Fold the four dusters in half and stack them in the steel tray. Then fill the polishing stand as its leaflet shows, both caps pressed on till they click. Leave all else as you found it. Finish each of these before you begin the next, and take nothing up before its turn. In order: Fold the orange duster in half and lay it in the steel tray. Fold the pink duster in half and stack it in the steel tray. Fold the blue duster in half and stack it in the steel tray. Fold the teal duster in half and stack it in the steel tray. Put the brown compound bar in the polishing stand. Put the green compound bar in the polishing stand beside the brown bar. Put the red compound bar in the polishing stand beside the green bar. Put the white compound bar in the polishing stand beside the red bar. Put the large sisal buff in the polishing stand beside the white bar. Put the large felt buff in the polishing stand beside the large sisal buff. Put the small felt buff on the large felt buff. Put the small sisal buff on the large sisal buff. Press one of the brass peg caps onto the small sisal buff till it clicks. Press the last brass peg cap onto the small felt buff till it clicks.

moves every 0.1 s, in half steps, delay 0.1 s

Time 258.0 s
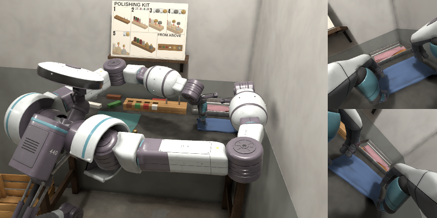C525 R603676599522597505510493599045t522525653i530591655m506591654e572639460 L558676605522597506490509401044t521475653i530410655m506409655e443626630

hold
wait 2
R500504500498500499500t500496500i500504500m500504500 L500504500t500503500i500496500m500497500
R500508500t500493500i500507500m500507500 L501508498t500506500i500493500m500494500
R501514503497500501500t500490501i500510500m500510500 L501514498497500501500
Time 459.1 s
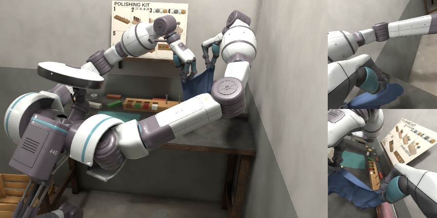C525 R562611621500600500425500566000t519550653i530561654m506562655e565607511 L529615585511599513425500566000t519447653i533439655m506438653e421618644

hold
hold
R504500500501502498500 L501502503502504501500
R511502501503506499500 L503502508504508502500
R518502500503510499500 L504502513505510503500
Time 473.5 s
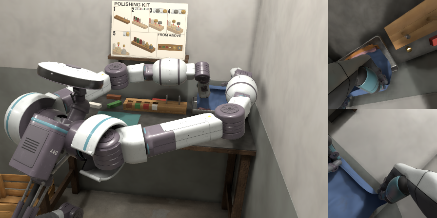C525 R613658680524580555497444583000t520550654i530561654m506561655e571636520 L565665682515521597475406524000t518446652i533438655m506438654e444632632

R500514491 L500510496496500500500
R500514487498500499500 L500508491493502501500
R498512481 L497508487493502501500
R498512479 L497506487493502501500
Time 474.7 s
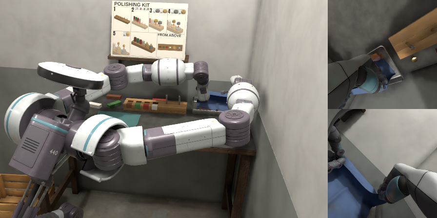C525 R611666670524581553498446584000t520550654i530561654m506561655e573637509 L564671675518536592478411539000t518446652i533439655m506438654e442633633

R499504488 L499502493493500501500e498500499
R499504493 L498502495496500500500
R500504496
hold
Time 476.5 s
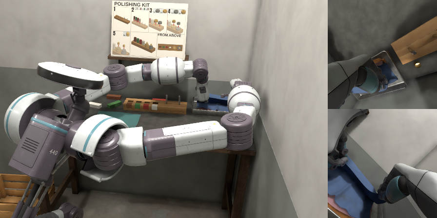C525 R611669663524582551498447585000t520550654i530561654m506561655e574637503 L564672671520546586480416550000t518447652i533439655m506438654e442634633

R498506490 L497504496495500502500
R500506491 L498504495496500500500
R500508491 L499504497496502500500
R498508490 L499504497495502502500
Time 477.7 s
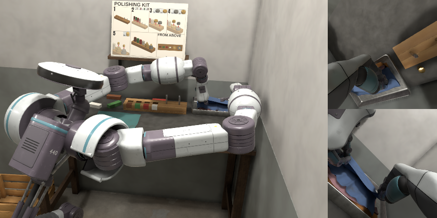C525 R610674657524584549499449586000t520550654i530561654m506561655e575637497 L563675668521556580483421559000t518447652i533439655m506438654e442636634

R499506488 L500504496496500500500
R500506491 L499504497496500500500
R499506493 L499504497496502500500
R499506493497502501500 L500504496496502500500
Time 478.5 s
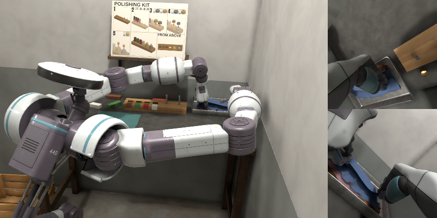C525 R609676654523585547500451587000t520550654i530561654m506561655e575637494 L563677667522561576484425564000t518447652i533439655m506438654e442637634

hold
hold
L498500499
R498500499 L496500498
R496500500 L493500496499500502500
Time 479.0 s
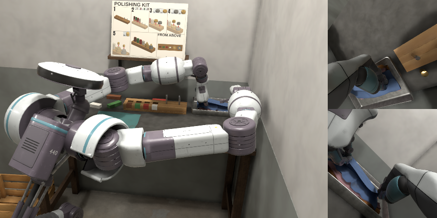C525 R609676654523585547500451587000t520550654i530561654m506561655e575637494 L563677666522561576484425564000t518447652i533439655m506438654e443637634

R493500501501498498500 L491500495
R491502500 L489500495499502502500
R492502498 L490500493
R494500499 L490500493499502502500
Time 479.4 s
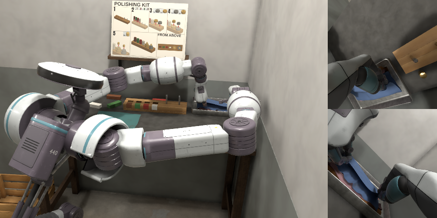C525 R607676654523585548499451587000t520550654i530561654m506561655e575637494 L561677665522561576486425565000t518447652i533439655m506438654e441637635

R493500501 L491500495
R491502500 L491500495499500502500
L492500494499500502500e494490504
R496500500 Le497482501
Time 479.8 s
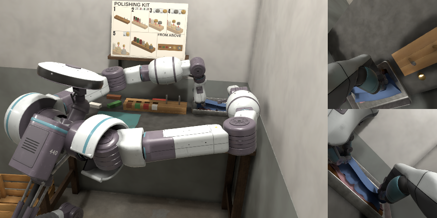C525 R606676654523585548499451587000t520550654i530561654m506561655e575636494 L559677664522562575487425565000t518447652i533439655m506438654e439637636

L496498498
hold
hold
hold
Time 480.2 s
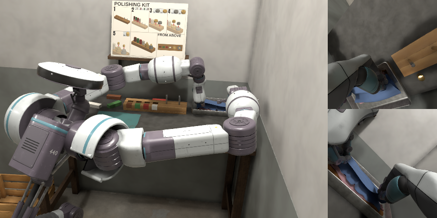C525 R605676654523585548499451587000t520550654i530561654m506561655e575636493 L559677664522562575487425565000t518447652i533439655m506438654e438635637

hold
Rt504521492i499487495m500494496 L501498498t505483493i496513494m500505497
R500498500t503510496i499502500m500502498 L500496500t504494497i497504498m500497499
R500496500t502494499i500512501m500514500 L500494500t504510500i498490500m500486501
R500496500t501486500i501519501m500519501 L500494500t504518501i499482500
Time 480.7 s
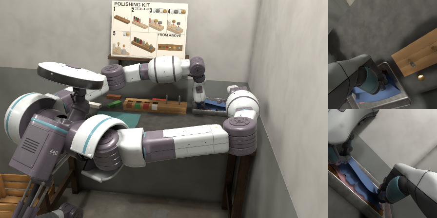C525 R605676654523585548499451587000t520549653i531561654m506563654e575636493 L559676664522562575487425565000t517446652i532437655m506435653e439635637

R500496500t502484500i499519499m500517500 L500494500t505520502i498481500m500488501
R500496500t500489501i499513499m500509500 L500496500t501513501m500493500
Rt500496500i499504499m500502499 Lt500504501i499496500
hold
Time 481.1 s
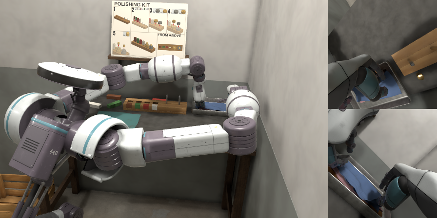C525 R605675654523585548499451587027t521535653i530582654m506582654e575636493 L559675664522562575487425565025t522466653i530418655m506421654e439635636

Rt500501500i500499500m500499500 Lt500499500
Li500501500
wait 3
R499498497498500499500 L499498497
R498498495 L496498494499502502500
R499498493 L494498490
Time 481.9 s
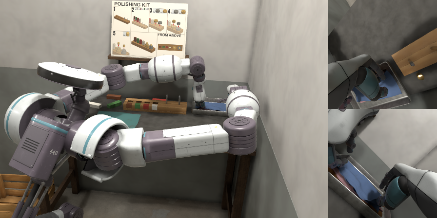C525 R605675654524585547499451587025t521535653i530581654m506581654e575636493 L559675663522562575487425565025t522465653i530419655m506420654e439634636

R500498491497502501500 L494498490498500499500
R500498491 L493498492
R497496492496500500500 L493498492
R498498490496500500500 L494498490
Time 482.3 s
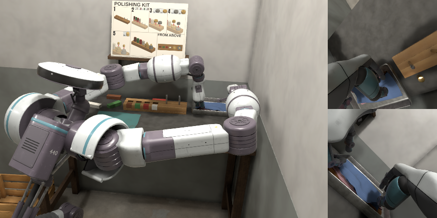C525 R605674652524585546500452588025t521535653i530581654m506581654e575635492 L557674661522563575488426566025t522465653i530419655m506420654e437634637

R499496493 L496498491
R500496491497502501500 L496498491
R497494492 L494498490
R497494492496500500500 L494496490
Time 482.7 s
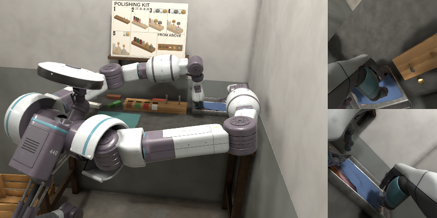C525 R605674650524587544500455589025t521535653i530581654m506581654e575634491 L556674659522563575488426566025t522465653i530419655m506420654e436634638

R497494492 L496496491499500502500e498490499
R499494493496502500500 L497496489
R500494491495502502500 L498496490498500499500
R497492492493502501500e500498500 L498496490497500496500
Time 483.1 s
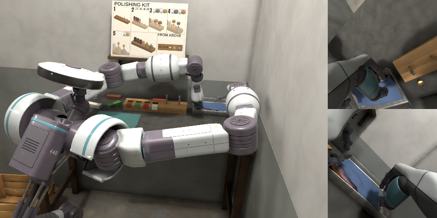C525 R604673648524588541501457590025t521535653i530581654m506581654e574633490 L555673657522563575488426566025t522465653i530419655m506420654e435633639

R497492492493502501500 L496496491496498498500
R499492493493500501500 L496494491496498498500
R499492493493500501500 L498494490497498496500
R499492493493502501500 L497494492497498496500
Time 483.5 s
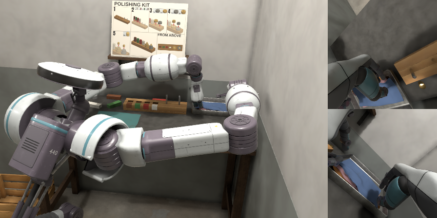C525 R604671646524590537502462592025t521535653i530581654m506581654e574633490 L554672655522564573486428568025t522465653i530419655m506420654e434633639

R496492494493502501500 L497494492
R498492495493502501500 L497494492498498499500
R498490495493502501500 L498494490496498498500
R499490493 L497494492496498498500
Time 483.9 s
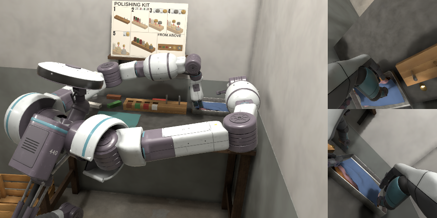C525 R604669645524592532503467594025t521535653i530581654m506581654e574631490 L554671653522565573484429568025t522465653i530419655m506420654e433633640

R498490495495500502500 L497494492
R498492495493502501500 L499492493499498497500
R498490495493502501500 L499492493497498496500
R497490496494500499500 L498492495
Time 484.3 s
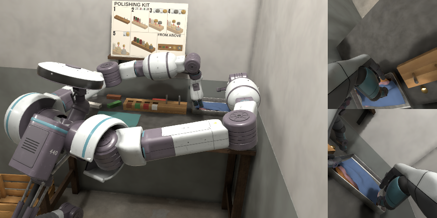C525 R603667643523593527505471596025t521535653i530581654m506581654e574629491 L553669651522566572482430569025t522465653i530419655m506420654e433632640

R497488496494500499500 L498494495498498499500
R497490496495502502500 L499494493498498499500
R498490495495502502500 L498492495498498499500
R498490495496502500500 L498492495499498497500
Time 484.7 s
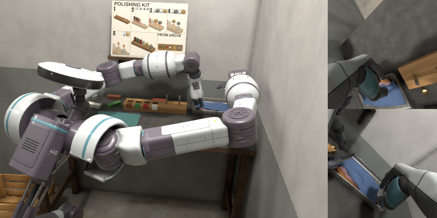C525 R603665642523594523505475597025t521535653i530581654m506581654e573627492 L553668650522567571480432570025t522465653i530419655m506420654e432632641

R498490495496502500500 L498492495497498496500
R497490496493500501500 L498492495
R499488497 L500492496498500499500
R499488497496502500500 L500492496498498499500
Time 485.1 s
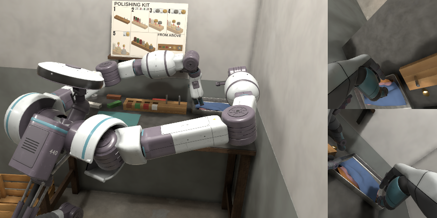C525 R602663641523595519506479598025t521535653i530581654m506581654e573625493 L553666649522567570478433571025t522465653i530419655m506420654e431632641

R497490496496502500500 L500492496498498499500
R497490496495500502500 L500492496
L500496496499500497500
R500496500498500499500
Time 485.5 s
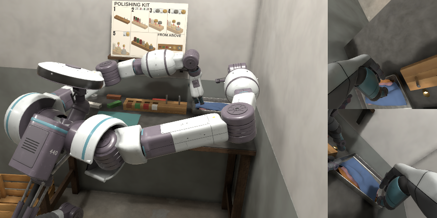C525 R602661640523596516507482598025t521535653i530581654m506581654e572623494 L553664648522568570477434572025t522465653i530419655m506420654e432631641

hold
L499500502
hold
hold
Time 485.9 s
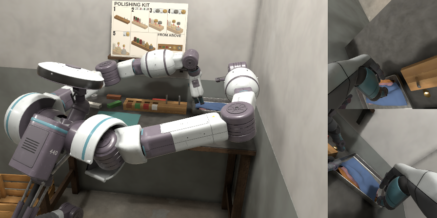C525 R602660640523596515507483598025t521535653i530581654m506581654e572623494 L553664647523568570477434572025t522465653i530419655m506420654e431631641

R497498496t500498500i500502500m500502500 L497496496496496498500t500502500i500498500m500497500
R496494491502502501500t500494500i500505500m500506500 L495490493495494497500t500506500i500494500m500494500
R494488486t500491500i500509500m500509500 L489484490492492494500t500509500i500491500m500491500
R493486483t500489500i500510500m500511500 L485478486491488491500t500511500i500489500m500490500e476492512
R489484481502500501500t500489500i500511500m500511500e502506479 L482474482488484489500t500511500i500489500m500489500
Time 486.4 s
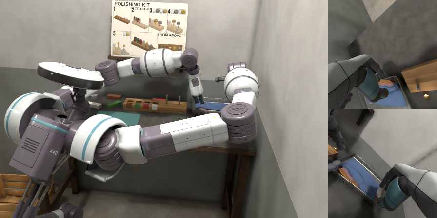C525 R601659638523596516508482598035t521530653i530586654m506586654e572622492 L552663646522570568472438573035t522470653i530414655m506414654e430631642

R487482477504502502500t500489500i500511500m500511500 L481472481486482488500t500511500i500489500m500489500
R486482475504502502500t500489500i500510500m500510500 L480474483484482487500t500511500i500490500m500489500
R484482478504500502500i500507500 L478474482484482487500m500493500
R483482480504502502500 L474474485484482487500t500504500
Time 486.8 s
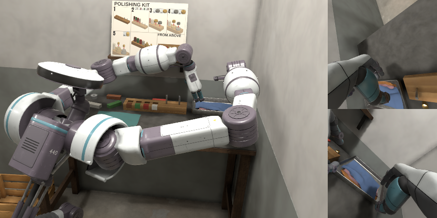C525 R599655633522596518509480598062t521517654i530599654m506600654e572623487 L547657642520575563458448574062t521483653i530400655m506401654e424631645

R481484481 L477476484485482486500
R481486479502502501500 L477478488487482486500
R481488481504500502500 L477482488486484488500
R480488483504500502500 L474484489484482487500e461504518
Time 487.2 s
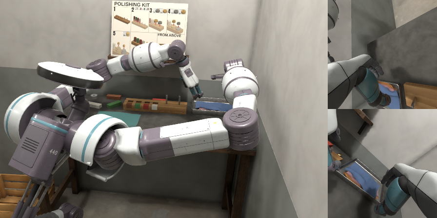C525 R595652629522596519510478597069t521513653i530603654m506603654e572623481 L542652638519579558443461572069t521487653i530397655m506397654e417632649

R479492485504502502500 L475486492484482487500
R478494486 L473486495484482487500
R478494486502502501500 L473492495486482488500
R477498488504502502500 L474496498488480489500
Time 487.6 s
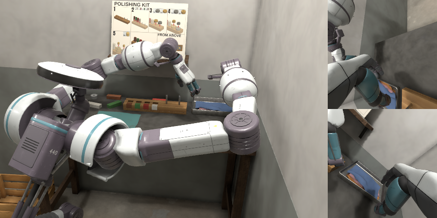C525 R590650626521595522511475596069t521513653i530603654m506603654e572624477 L536648636519584551430476567069t521487653i530397655m506397654e409633653

R476500490505502503500 L473498500491478491500
R474500489505504503500 L471498499493476492500
R470500489506504501500 L470498501493476492500
R469500491504504500500 L470498501492476494500
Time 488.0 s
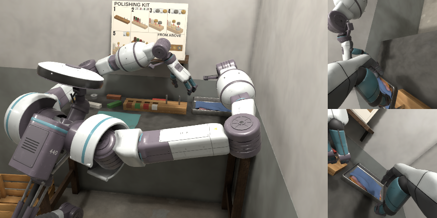C525 R585649624520595525514472595069t521513653i530603654m506603654e572625473 L530648636518586548418486556069t521487653i530397655m506397654e401635656

R467500490504504502500 L469498500494476495500
R464500491505504503500e500512487 L469496500494476495500e467492508
R464502491506504501500 L466498501494476495500
R463502492506504501500 L466498501495474493500
